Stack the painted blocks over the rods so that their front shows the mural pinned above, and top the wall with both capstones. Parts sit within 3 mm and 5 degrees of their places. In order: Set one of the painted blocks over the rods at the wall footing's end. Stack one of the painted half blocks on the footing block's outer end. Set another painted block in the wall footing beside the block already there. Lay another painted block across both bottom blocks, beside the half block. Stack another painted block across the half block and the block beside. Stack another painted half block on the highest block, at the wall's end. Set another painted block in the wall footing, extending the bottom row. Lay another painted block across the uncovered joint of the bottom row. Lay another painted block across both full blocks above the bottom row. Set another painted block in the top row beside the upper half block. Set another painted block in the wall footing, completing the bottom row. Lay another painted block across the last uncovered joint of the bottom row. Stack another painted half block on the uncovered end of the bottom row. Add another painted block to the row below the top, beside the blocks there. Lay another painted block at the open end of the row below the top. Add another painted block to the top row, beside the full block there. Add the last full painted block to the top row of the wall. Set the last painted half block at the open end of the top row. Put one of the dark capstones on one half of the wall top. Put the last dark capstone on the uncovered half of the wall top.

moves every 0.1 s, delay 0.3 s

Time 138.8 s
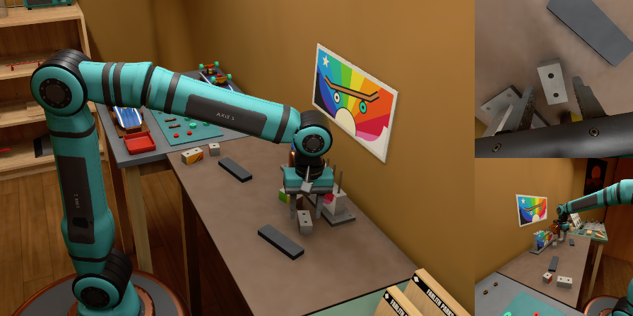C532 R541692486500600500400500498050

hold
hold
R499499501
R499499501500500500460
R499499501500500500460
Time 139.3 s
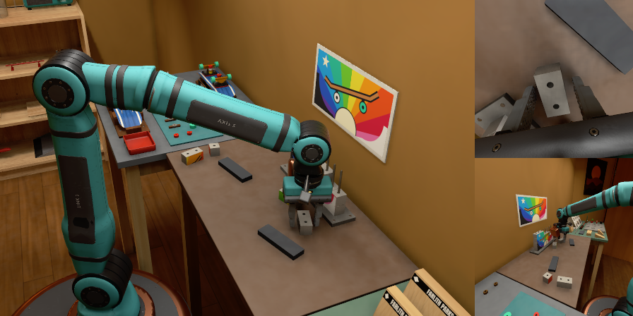C532 R541697486500600500400500498050

R499499500500500500460
hold
R499498500500500500460
R499498500500500500471
hold
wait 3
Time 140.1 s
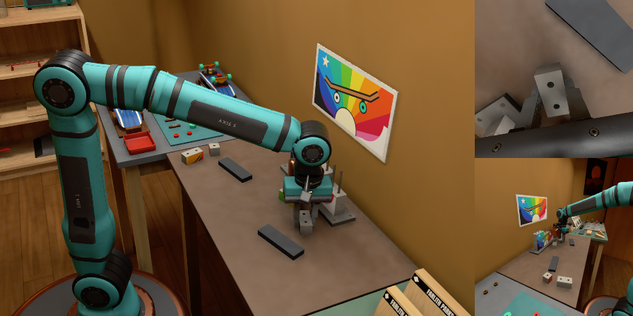C532 R541697486500600500400500498029

R498491500500502500500
R496483500500506500500
R494471500500516499500
R493463500500527499500
R494459500500535500500
R497460501500540500500
R500462503500541500500
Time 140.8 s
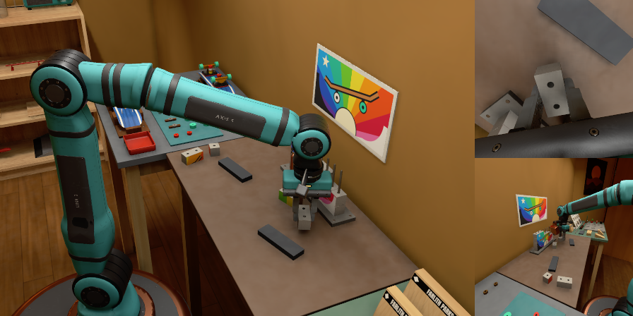C532 R540691486500600500400500509029

R502465504500542500500
R504469505500542500500
R507472505500543500500
R509475507499543500500
R510477507500542500500
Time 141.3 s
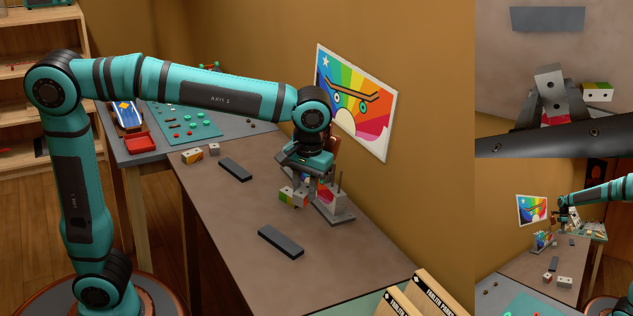C532 R540675487500600500423500564029

R511479508500542500500
R512481508500542500500
R513484510500543500500
R515485510500543499500
R516488511500543500500
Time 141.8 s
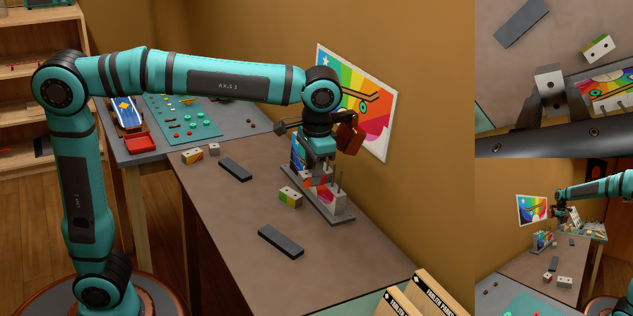C532 R545665490500600500478500597029

R516489512500543500500
R517491512500542500500
R517493513499542500500
R518495513500542500500
R517496514500540500500
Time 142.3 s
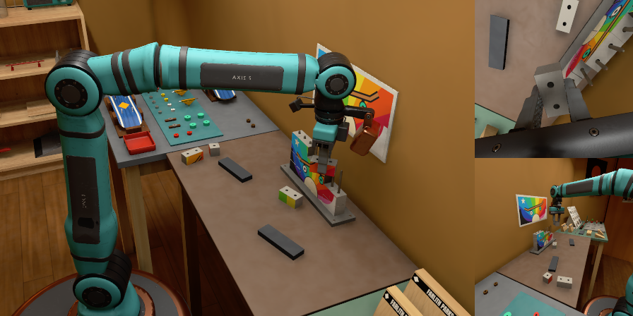C532 R552660494500600500542500591029

R514497512500535500500
R511499510500529500500
R507500507500520499500
R504501505500513499500
R502500503500507500500
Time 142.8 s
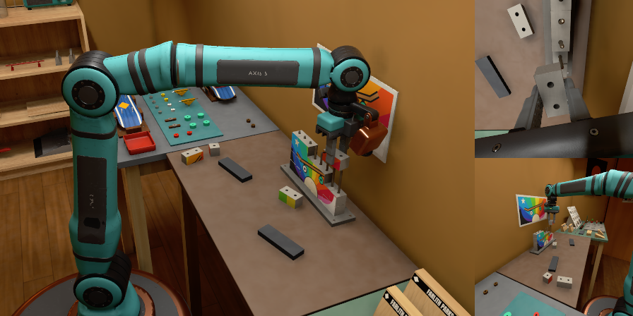C532 R560658500499600500585501552029

hold
hold
hold
hold
R498504500
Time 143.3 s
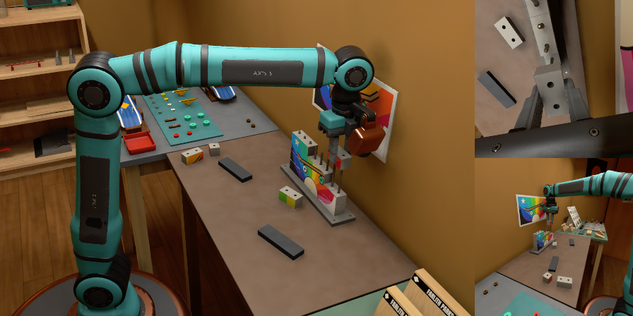C532 R562659501500600500593500538029

R498510500
R498513500
R499513500
R499520500
R499530500
R499537500
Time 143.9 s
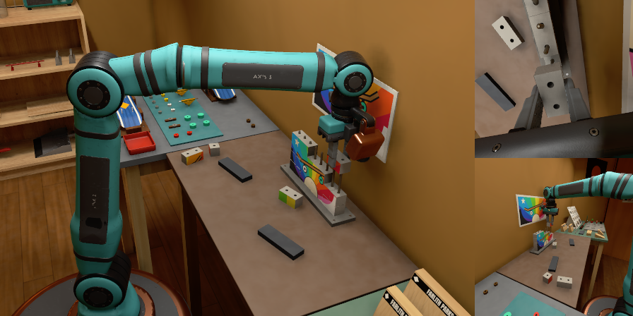C532 R561663501499600500593500538029

R498537500
R498526500
R498513501
hold
R499500501500500499521
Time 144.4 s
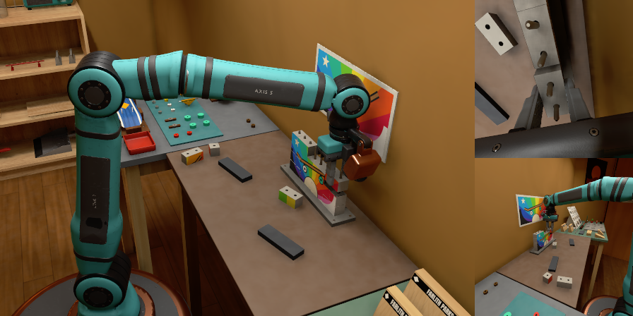C532 R562677501499600500593501538029

hold
hold
hold
hold
hold
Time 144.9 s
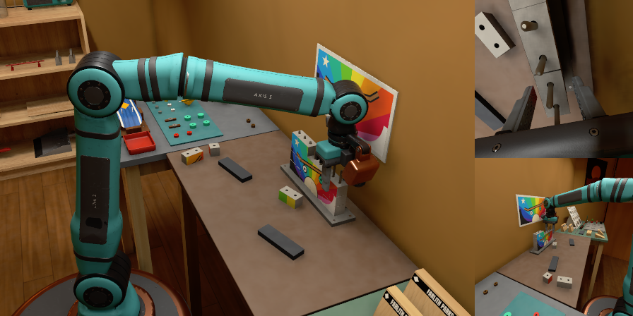C532 R562679501500600500593500538050

R498491500
R498480500
R499462501
R499448501499499500500
R492443503494492497500
R482448505488484494500
R465468508483478490500
R453492511483476489500
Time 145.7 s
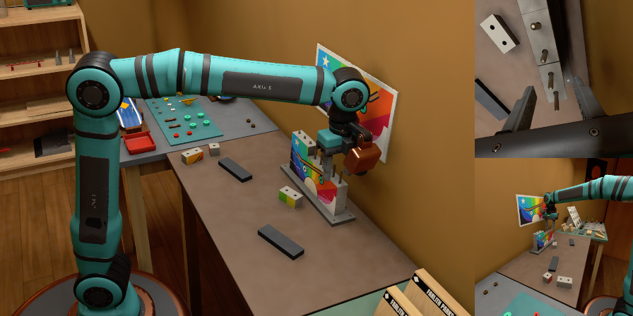C532 R562669501500600500593500538050

R449520513487481491500
R452539515492489494500
R461553516
R470557516499498499500
R480554514
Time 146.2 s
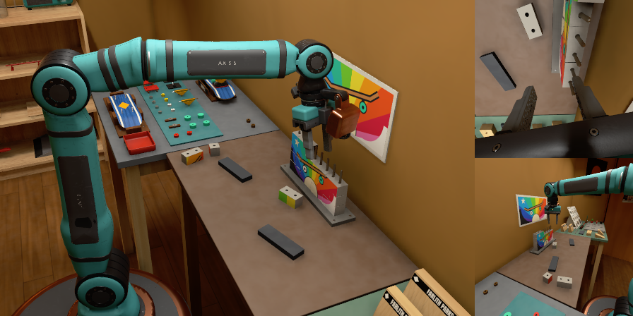C532 R547658505515597481578500562050

R488545511
R494532508
R497521505
R498510502
hold
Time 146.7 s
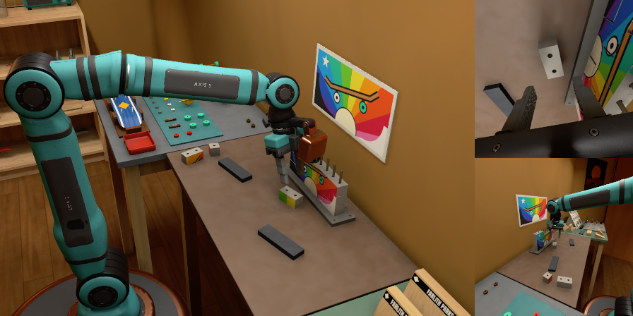C532 R535681511518596479575500566050

hold
hold
hold
hold
R500499499
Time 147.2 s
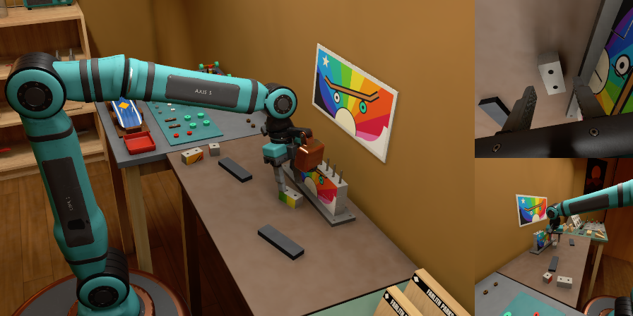C532 R535687513518596479575500566050

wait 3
R499509500
R499519500
R499524500
R499522500500501500500
R499514500
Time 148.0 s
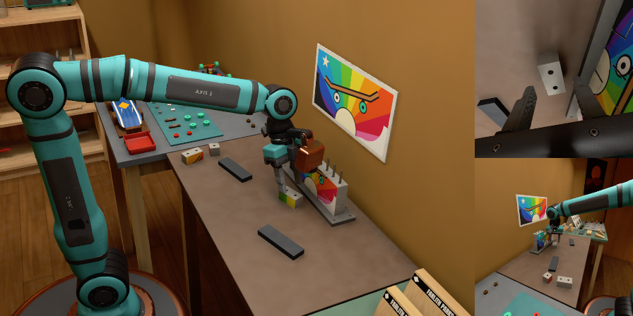C532 R535689513518596479575500566050

R499508500
hold
R499501499
hold
R499499500500500500460
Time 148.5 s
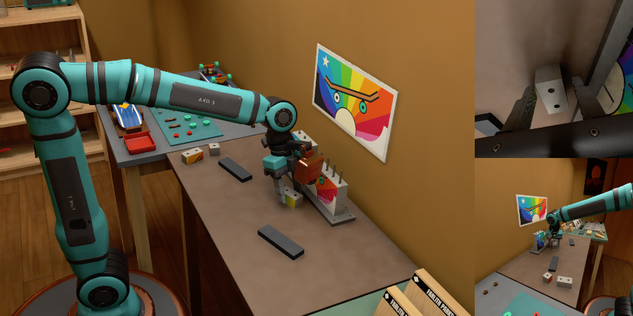C532 R535697513518596479576500565050

R499499500500500500460
R499499500500500500460
R499499500500500500471
hold
hold
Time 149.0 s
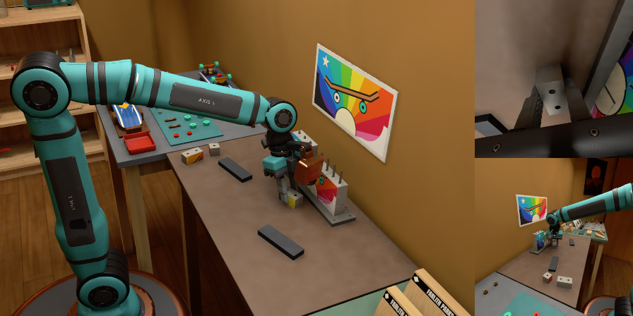C532 R535697512518596479576500565029

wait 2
R499491500
R499480500
R499461501500503500500
R500445502500506500500
R505433505500510500500
R511429508500513500500
R520434513500515500500
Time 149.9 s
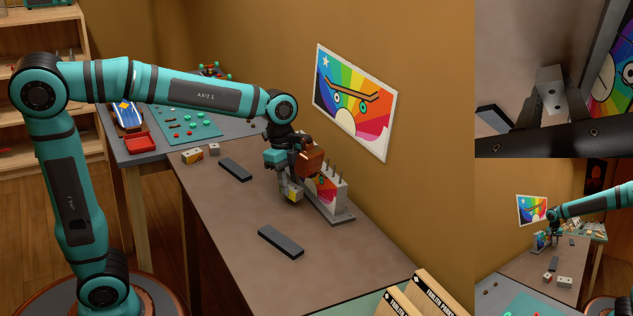C532 R535689513517596479577500564029

R529442517500517500500
R534460519500515500500
R535478519499513500500
R528493515499508500500
R519500510
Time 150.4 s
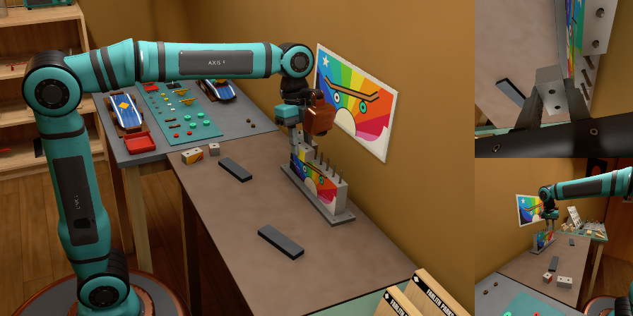C532 R543661518513596476589500546029

R509501505
hold
hold
hold
R499505500
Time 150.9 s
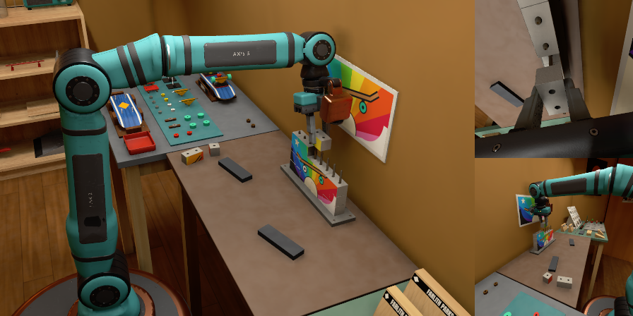C532 R553659523510596474593501538029

R499511500
R499513500
R499512500
R498512500
R498515500
R499517500
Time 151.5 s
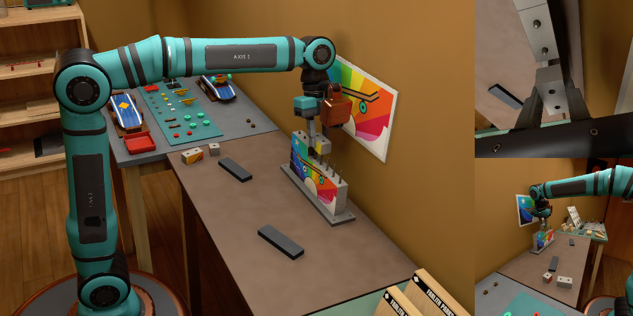C532 R553662523510596474592501538029

R499517500
R499513500
R498508500
hold
R499500500501501500521
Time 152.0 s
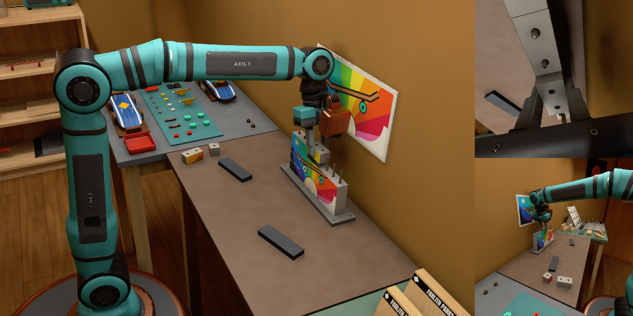C532 R553669523510596474592501538029

R499499500
hold
hold
hold
hold
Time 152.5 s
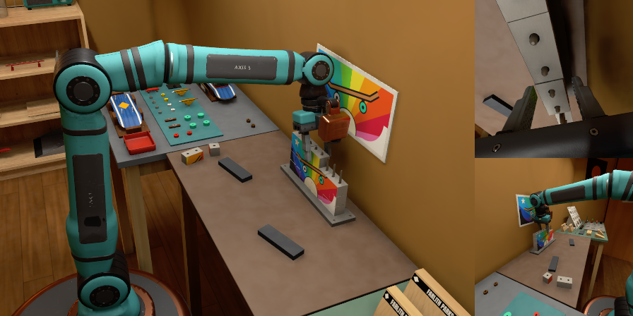C532 R553671523510596475593500537050

R499490500
R499481501500498500500
R497471503501488500500
R494467507503477501500
R482473510504467502500
R470482514505462503500
R457494517504461504500
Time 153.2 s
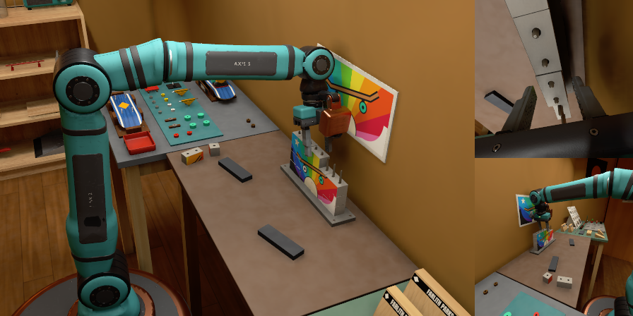C532 R553667523511596475591500541050

R449503519504462505500
R444511520503464505500
R441515521503466505500
R439518522502468505500
R438519522502469505500
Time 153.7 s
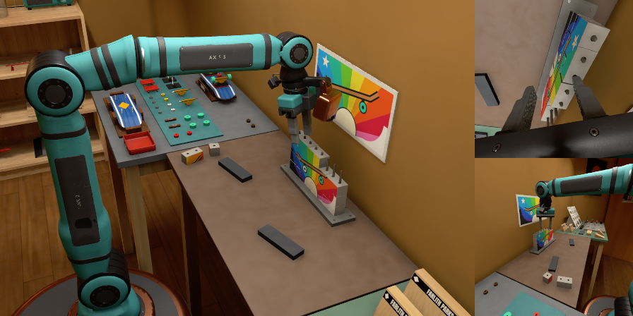C532 R540660529515598489557501582050

R438521524501471505500
R438522524501472505500
R438523526501473505500
R438524527500473505500
R438524528500473504500
